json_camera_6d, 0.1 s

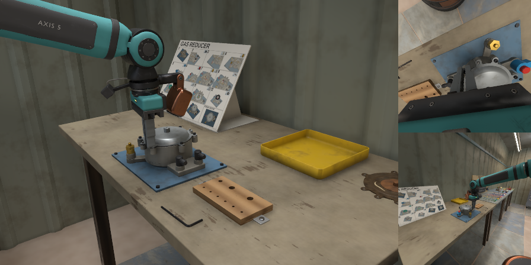R -120 22 843, 4 94 34, -42 -29 86, 6. Base. Camera 383, -5 -94 -34
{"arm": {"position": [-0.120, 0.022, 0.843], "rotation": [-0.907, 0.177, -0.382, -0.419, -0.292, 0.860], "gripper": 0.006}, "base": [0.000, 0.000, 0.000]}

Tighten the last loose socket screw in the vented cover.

{"arm": {"position": [-0.120, 0.022, 0.843], "rotation": [-0.906, 0.177, -0.383, -0.420, -0.290, 0.860], "gripper": 0.021}, "base": [0.000, 0.000, 0.000]}
